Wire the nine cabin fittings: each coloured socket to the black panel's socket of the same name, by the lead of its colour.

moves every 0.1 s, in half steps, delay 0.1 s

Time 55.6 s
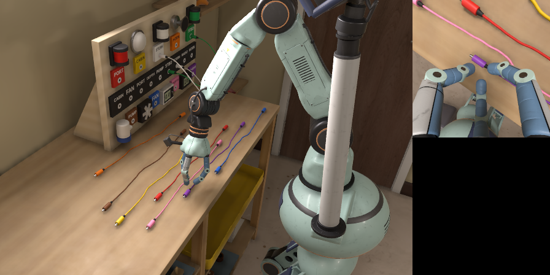C534 R501705497485594470542533585023t500481646i517510647m483510647e554571508

R494534486
R498530494t500498500i502501500m498501500
R500520500500500502500
R500512500
R500506498
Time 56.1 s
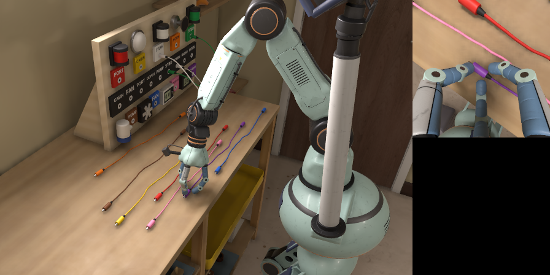C534 R500712495485594470541533585026t500479646i518511647m482510647e547576508

R498504494
R496504494
R496504492
R498506494
R498508494t500499501
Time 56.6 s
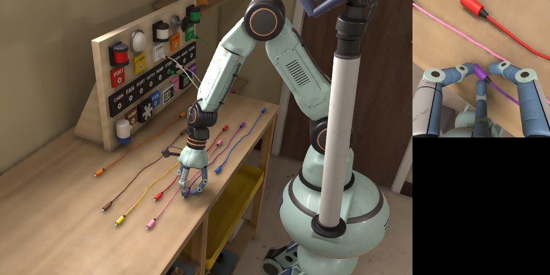C534 R499713494485594470541533585025t500479646i518510646m482510646e546576507

Ri497498501m503498501
hold
Ri497499501m503498501
Rt500504498i496499498m503499498
Rt500507498i494498497m506498497
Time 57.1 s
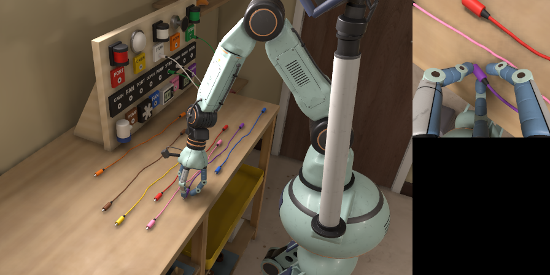C534 R499713493485594470541533585020t500478647i515508646m486507646e546576507

Rt500506498
Rm503499499
Ri498498499m502498499
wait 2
R500500502i498499499
R500494502
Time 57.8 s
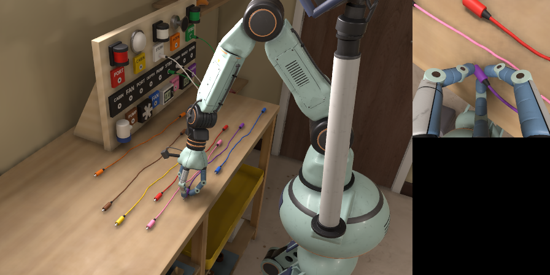C534 R499713493485594470541534585015t500480646i512507645m488507645e546576507

R500490500
R498486498t500506498i495497497m505497497
R500466500i494496497m507496497
R502446512498502500500t500506498i493495496m508496496
R513440548496510500500t500506498i492495496m508496496
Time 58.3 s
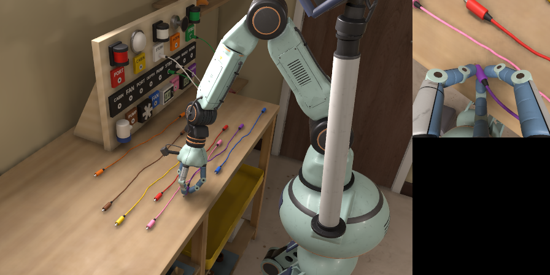C534 R499709493485594470541533585012t500483645i511507644m489506644e549574506

R525448584496518502500t500507497i491495495m509496495
R533462612494524504500t500508497i490495495m510495495
R538478625492528504500t500508496i489494494m511495494
R540490627492530504500t500509495i488494493m512494493
R540494629494530506500t500510495i487493493m513494493
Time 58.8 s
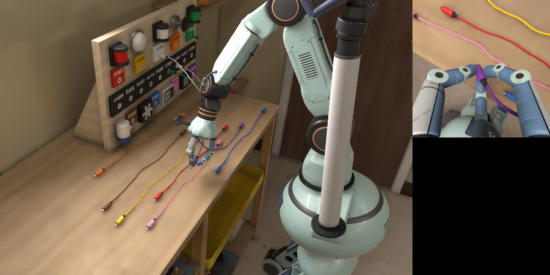C534 R506697516477592468554539575011t500484645i511506644m490506644e563567513

R542498629496530508500t500510495i486493492m514494492
R542500629496532508500t500511495i485492491m515493491
R542502627496532510500t500512494i484492490m516493490
R544502629496532512500i483491490m517492490
R544504627496530514500t500513493i482491489m518492489
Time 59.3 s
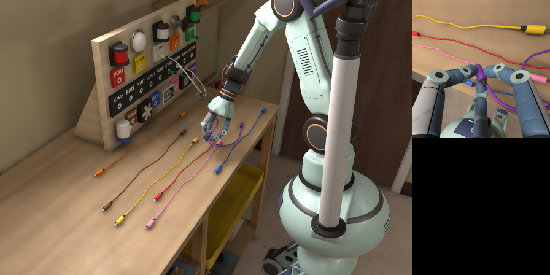C534 R517696551461588472569548554010t500485645i511506644m490506644e569569527

R544502627498530514500t500514493i481490488m518491488
R546502629498532516500t500514492i480490487m519491487
R546504629500532516500t500515492i479490486m520491487
R546504625500532518500t500516491i478489485m521490486
R546504625500532520500i478488484m522490485
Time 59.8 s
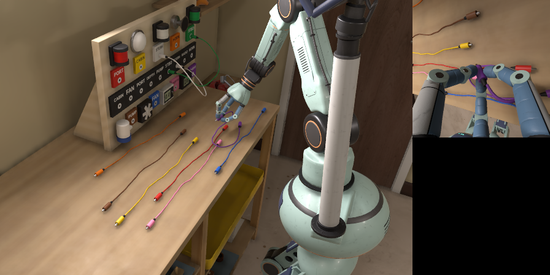C534 R530696585442580483574560531009t500485645i510506644m490506644e577576545

R544504623502530520500t500517490i477488483m523490484
R546504627502530522500i476487483m524489483
R544504625502530522500t500518489i475487481m525489482
R544506627504532524500t500519489m525488481
R540508625504532524500t500519488i474486479m526488480
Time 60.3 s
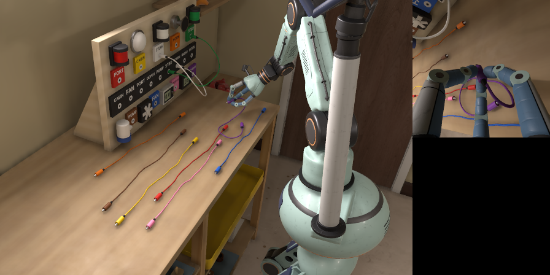C534 R542696620426567502567574511009t500486644i510506644m490506644e588589563

R534508624504532524500t500520488i473485479m527487479
R524508628504534526500i472485478
R508508628504534530500t500521487i472485477m529487477
R471510616504532534500t500522486i471484476m529486476
R433512597502530536500
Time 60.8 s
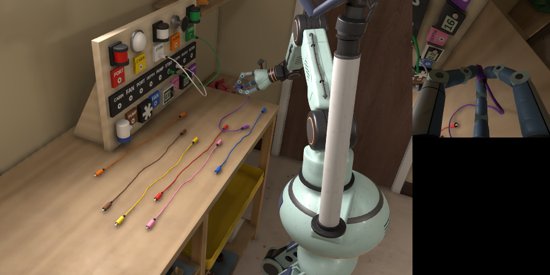C534 R551698655416547527548588496008t500486644i509507644m491506644e597607577

R395512567500524534500t500523485i470483474m531485474
R377510540500516526500i469483473
R378508532500510516500t500524484i468482472m532485473
R390506533500504508500t500525484i468482471m532484472
R410504527t500525483i468481470m533484471
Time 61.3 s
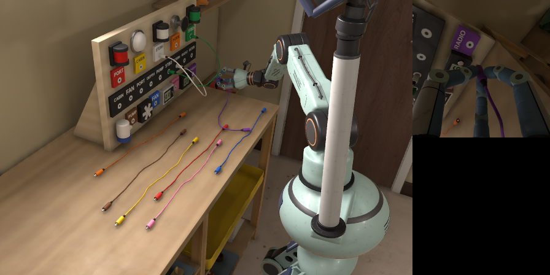C534 R526699674413525542523597490008t500486644i509507644m491506643e585626583

R432504517t500526482i467481469m533483470
R458502507i467481468m534483469
R484500502500502500500t500527481i466480467m534483468
hold
hold
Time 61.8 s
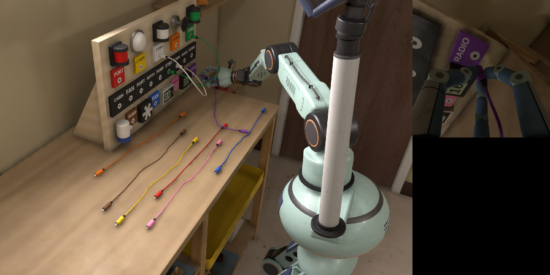C534 R512700679413524543522597489007t500487644i509507643m491506643e578634583

hold
hold
hold
R492500504498500498500
R484500510498500496500
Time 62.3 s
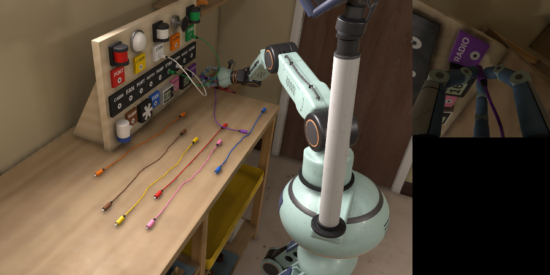C534 R512700679413524543521597489007t500487644i509507643m491506643e578634583

R478498512498500494500
R480498512498500494500
R482498510498500496500
R484500506
R484500506
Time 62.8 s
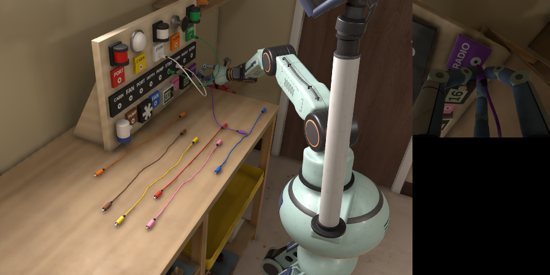C534 R507700681414528542525596487007t500487644i509507643m491506643e576637583

R484502508
R484500508
R482500506
R478502508
R476502508
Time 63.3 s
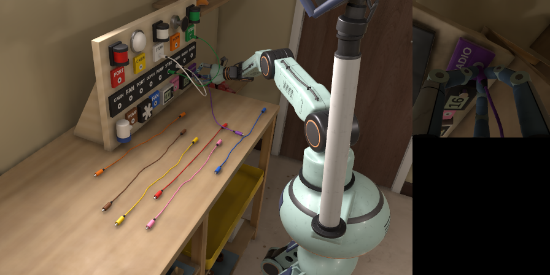C534 R503700683414528542525596487007t500487643i509508643m492507643e575640583

R482502506
Ri468478468m532479469
hold
hold
hold
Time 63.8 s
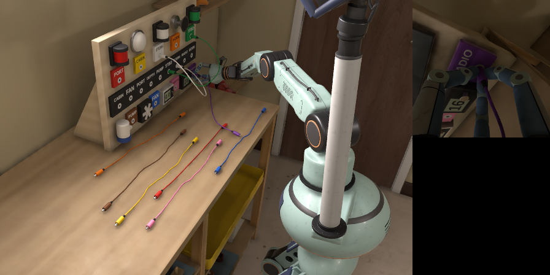C534 R502700684414528543525596487007t500487643i508508643m492507643e574641583

hold
R490502500
R496502498t500521487i474483478m526483478
R496502498t500508496i490493494m510494494
R496502498t500499500i500501500m500501500
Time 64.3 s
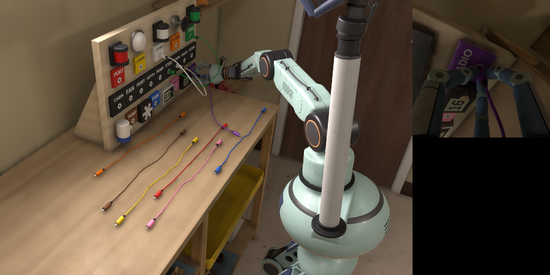C534 R503700683414528543525596487007t500487643i509508643m492506643e574640583

Rt500498500i502502500m498502500
Rt500496500i503502500m496502500
Rt500489501i510504501m488505502
Rt500486502i512505502m488505503
Rt500485503i509503502
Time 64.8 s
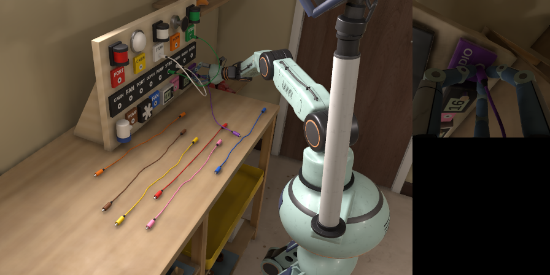C534 R502700683414528542525596487018t500482643i514511644m486509644e574640583

Rt500486504
Rt500487504m498501501
Rt500487504
Rt500487504m499500500
Rt500486504m499500500
R498496500t500486504
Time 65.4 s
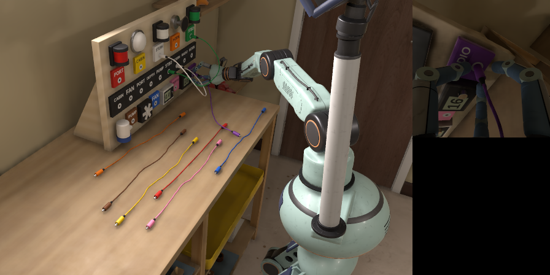C534 R503700683414528542525596487036t500474645i523514646m478513646e574640583

R522496490t500486504
R550496477t500487504
R582490463t500502501
R601480453t500510498i497498500m504498500
R607462451t500519498
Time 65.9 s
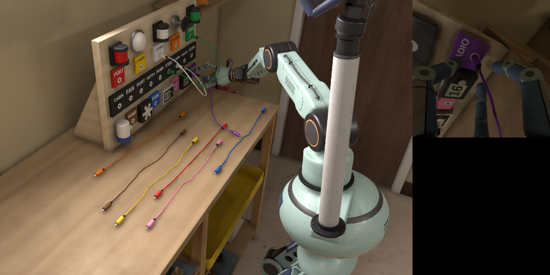C534 R513699678414528543525596487045t500461649i523514646m477513646e578631582

R605450457498506496500t500510498m504498500
R600458475494524488500t500507499i497498500m504498500
R596476489490540478500i499499500m501499500
R580494489486550474500t500510496i490494495m510494495
R564504477482554474500t500503500i498499500m501499500
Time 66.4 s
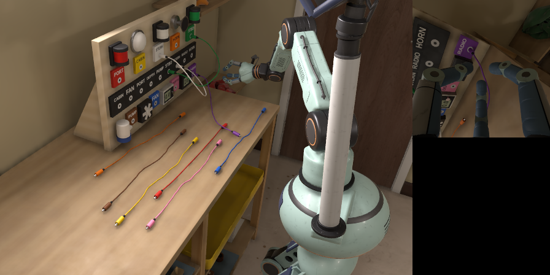C534 R542691669428539558531592477026t500479646i518511646m482510646e587601572

R543512455474552472500t500509496i489493495m512493494
R523514434468546470500t500497502i503501503m497502502
R503512416462542468500
R489508404460538467500
R481502398460536467500
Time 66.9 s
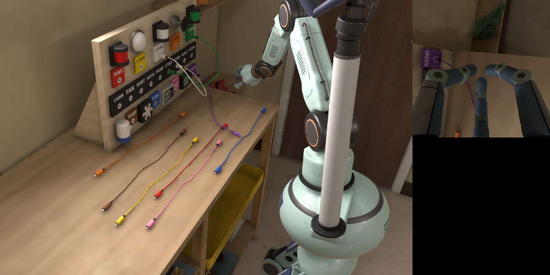C534 R551694656466566567535575444017t500482646i514508646m486508645e579587558

R479498396464534468500i501501500
R479500390466536468500
R482504382464538470500
R482504378460540475500
R484506376458540481500
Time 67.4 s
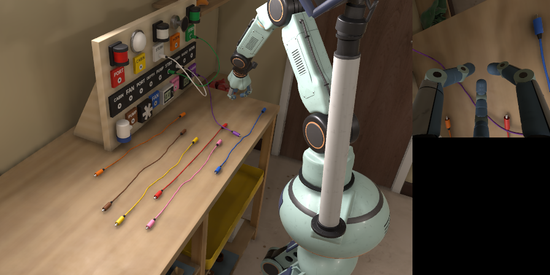C534 R547695627507589545527542413022t500480647i517510647m484510646e568578543

R484506380454540487500
R479504386450538493500
R475508400450534495500
R473514416452530493500
R479530442464522494500
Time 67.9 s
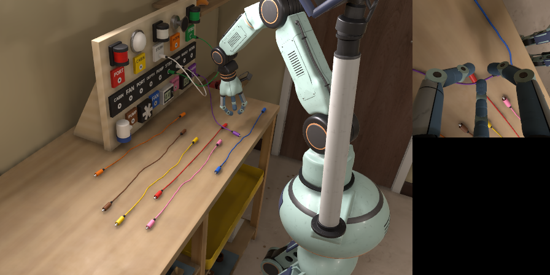C534 R542697595524597501497501400023t500480647i517510647m484510646e562579540

R486546466480512496500
R494538484490506498500
hold
R500502500
hold
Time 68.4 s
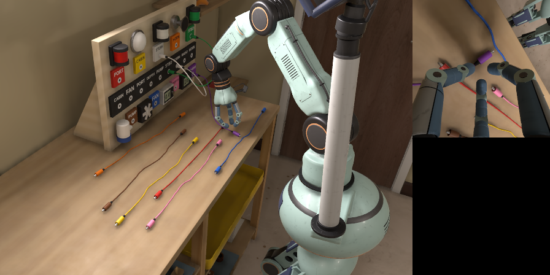C534 R539705585526594480486484402023t500480647i517510647m484510646e558586546

hold
R512512496
R526526490500498500500
R524532490
R510530496t500498500i502501500m498501500
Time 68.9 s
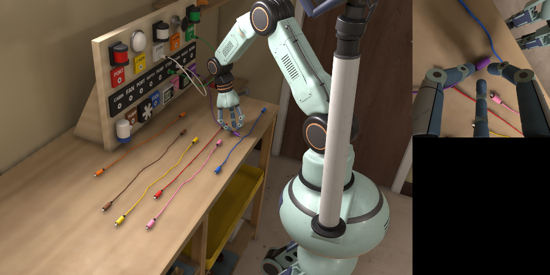C534 R542708584526594480487484402023t500480647i517510647m484510646e558586546

R502524500
R500516500
R502508498
R502506496i499500500
R504506496
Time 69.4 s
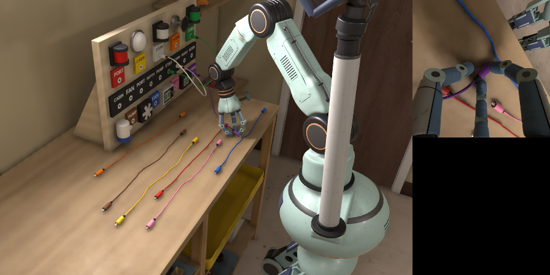C534 R543713584527594480487484402028t500479647i521512647m482511646e557588548

R504506496i497499500
R506506494
R506508494t500501500i499500500m501499500
Rt500504500i501500500m503498500
Rt500503501
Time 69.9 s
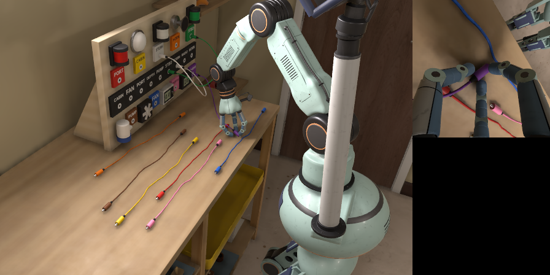C534 R544713583526595481487484402024t500480646i518511646m483510646e557588548

Rt500503501m503498501
Rt500499500i498499499m501499500
Rt500503498i492495497m505497497
Rt500504498m505496497
hold
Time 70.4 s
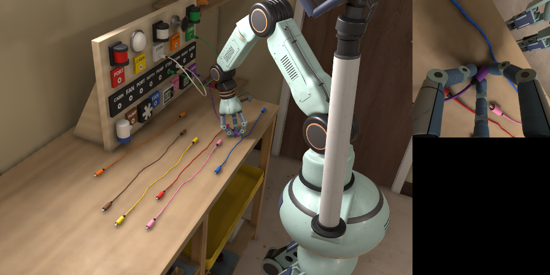C534 R544713583527595481487484402017t500484645i517510645m488507645e557588548

Rm503498499
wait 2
R500500500
R500496500
R502492498
R502484498t500505499i494497498m505497498
